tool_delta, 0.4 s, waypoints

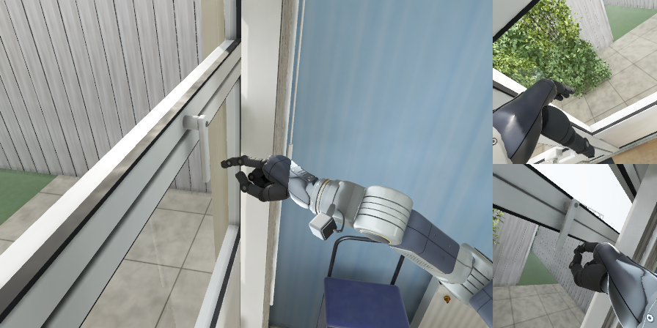R 1 376 485, -68 67 30, -42 -69 59, 0, tips 33 78 94, 29 110 121, 5 40 64, -10 38 59, -22 38 55. L -69 461 88, -8 99 11, 98 9 -17, 96, tips 15 12 123, 21 -106 124, 4 -106 125, -13 -107 122, -28 -104 102. Camera 1888, 1 54 84, 100 -1 0

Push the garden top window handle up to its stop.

R529512520499501499500t500500500i500500500m500500501r500499501l500500501 L500499500500500500500
